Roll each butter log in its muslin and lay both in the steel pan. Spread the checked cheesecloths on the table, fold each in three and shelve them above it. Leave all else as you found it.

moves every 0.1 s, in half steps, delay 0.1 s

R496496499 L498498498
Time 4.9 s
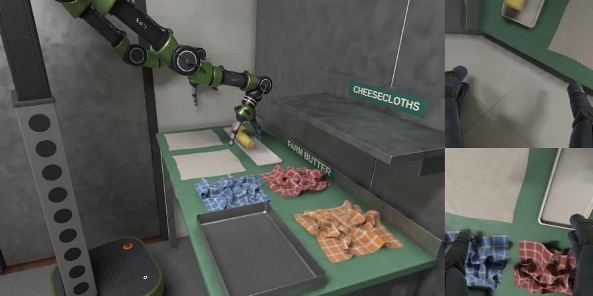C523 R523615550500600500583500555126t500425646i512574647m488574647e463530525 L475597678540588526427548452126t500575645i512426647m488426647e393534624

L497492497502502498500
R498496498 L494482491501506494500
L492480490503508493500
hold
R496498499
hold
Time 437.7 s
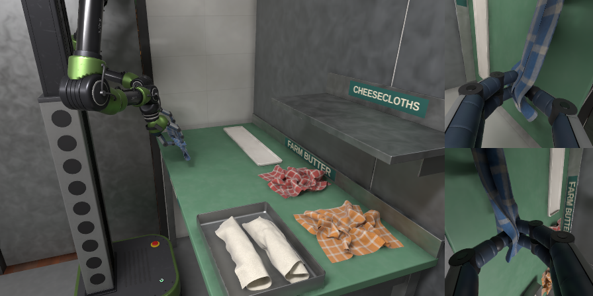C523 R454613548570568523564426521000t500487642i512502645m488504646e404543458 L437613600570568523436574479000t500506645i512491647m488490647e330536614

R550428505503500485500 L550426505503500487500
R550428505505500487500 L550426505503500487500t500485492i500513494m500512495
R550428505505500487500 L550426505505500487500t500484492i500514494m500512495
R550428505503502487500i500487493 L550428505505500487500t500484491m500513494
R550428505503502487500 L550428505504500489500t500483491i500515493m500513494
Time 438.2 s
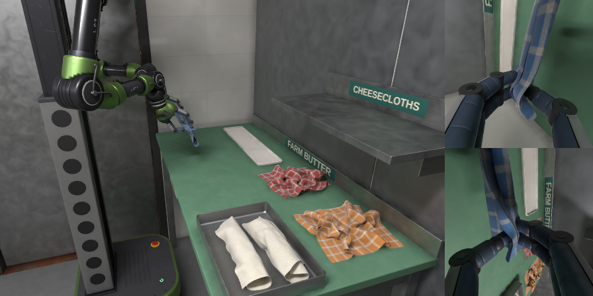C523 R465598549576560525557420519000t500487642i512502645m488504646e399543459 L448598601576560524443580481000t500505645i512491647m488491646e332537611

R552428505503500487500 L550428505504500489500t500482490m500514494
R552428505504500489500 L551428507504500489500i500516493
R552428505504500489500 L551430507505498487500t500481489i500517492m500515493
R553428507503502487500 L553430507505498487500t500480489
R553428507503500487500 L552430505506500488500t500479488i500518491m500516492
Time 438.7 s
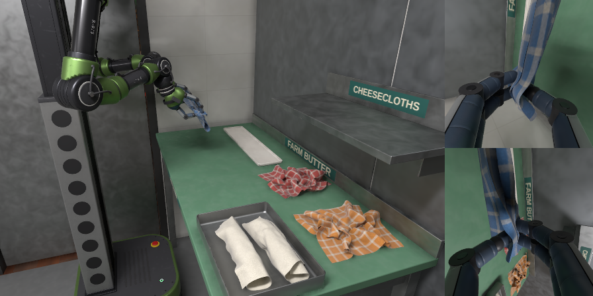C523 R476582550580553527551415517000t500487642i512502645m488504646e396545464 L459582603581553526450585484000t500505645i512491647m488492646e338541608

R551430507503500487500 L552428505504500489500
R551428507503500487500 L551428507504500489500
R550430505503502487500 L551428507503500487500
R551428507503502487500 L551428507503500487500
R551428507504500489500 L551428507503500487500
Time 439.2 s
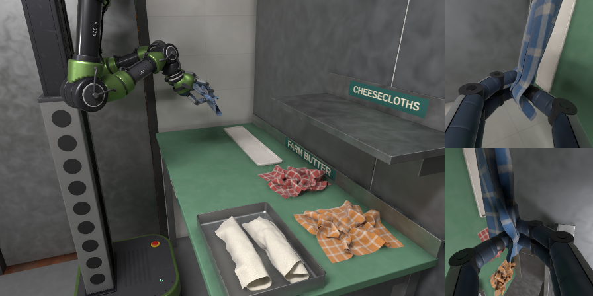C523 R488567552585545528543411514000t500487642i512502645m488504646e397547471 L471567604585545528458589486000t500505645i512491647m488492646e347545605

R551428509504500489500 L551428509504500489500
R551428507504500489500 L549428509504500489500
R551428509505502487500 L549428509504500489500
R551428509505502487500 L549428509506498488500
R549428509503500487500 L549428509506500488500
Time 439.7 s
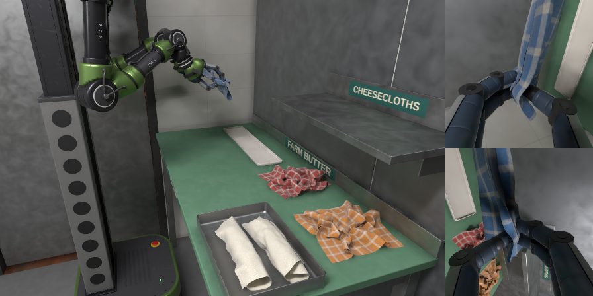C523 R499551554588537529535407511000t500487642i512502645m488504646e402550481 L482551606589537528465593488000t500505645i512491647m488492646e359549602

R547430508504500489500 L549430509504500489500
R541440507502500489500 L541440507502500489500
R532452505502500491500 L530452506502500491500
R517470502 L517470502
hold
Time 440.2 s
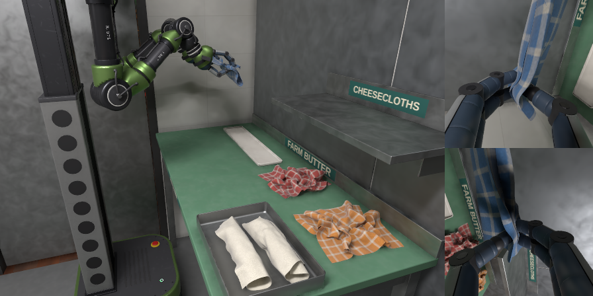C523 R508538556591530530528404510000t500487642i512502645m488504646e409551490 L491538608591530529472596491000t500505645i512491647m488492646e372551600

hold
hold
hold
hold
R500500500
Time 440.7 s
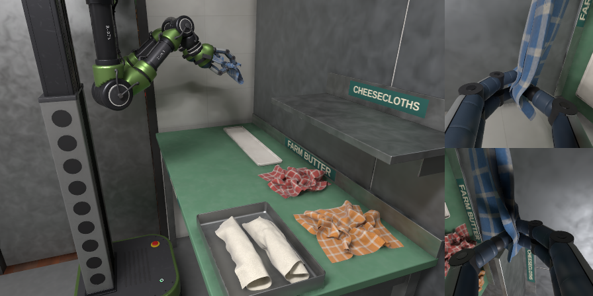C523 R509537556591529530527404509000t500487642i512502645m488504646e410551491 L492537608591529529472596491000t500505645i512491647m488492646e374551600

hold
L496498499
hold
hold
hold
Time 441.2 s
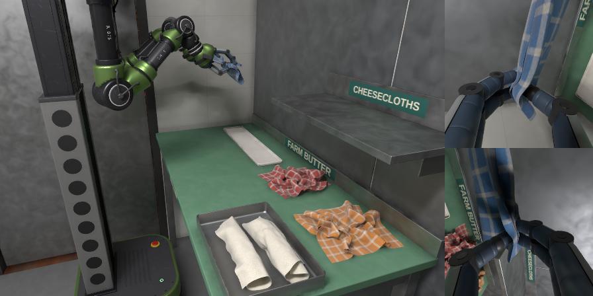C523 R509537556591529530527404509000t500487642i512502645m488504646e410551491 L492537608591529529472596491000t500505645i512491647m488492646e373551600

hold
hold
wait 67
B500497500
B501491500
B503483500
